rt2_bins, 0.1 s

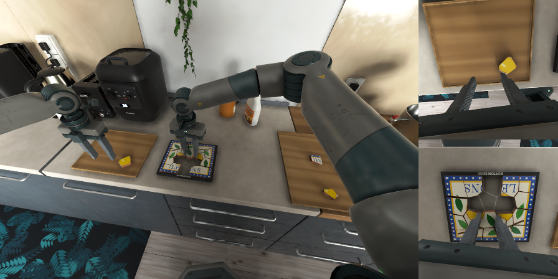R 591 27 33, 0 0 -100, 39 92 0, 37. L 578 370 72, 0 0 -100, -18 -98 0, 63. Base. Head -6 46. Camera 137 -6 584, 69 -7 -72, -10 -99 0

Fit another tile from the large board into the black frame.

0 128 128 128 128 128 128 151 128 128 128 128 128 128 129 128 128 128 128 128
